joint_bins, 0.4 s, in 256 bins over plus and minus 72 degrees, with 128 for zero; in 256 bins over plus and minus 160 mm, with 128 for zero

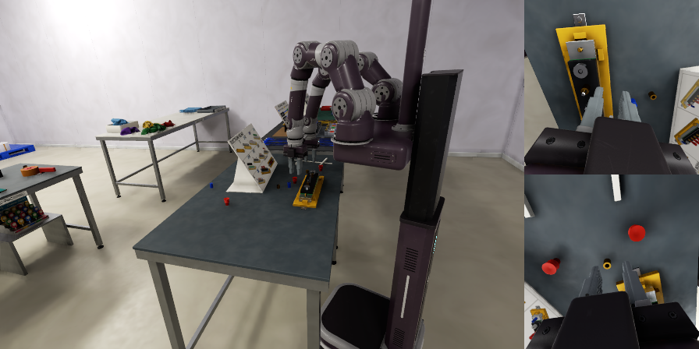R joints 8 44 38 80 -1 19 72, 449 -242 77, -1 0 -100, -98 -19 1, 34. L joints -25 26 45 95 -3 14 123, 362 54 125, 0 1 -100, 100 9 0, 27. Torso joints 870. Base. Camera -249 1032 569, 59 -72 -36, -79 -61 -7

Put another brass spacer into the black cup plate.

124 135 130 120 127 127 120 93 159 127 128 136 135 120 90 73 131 128 128 128
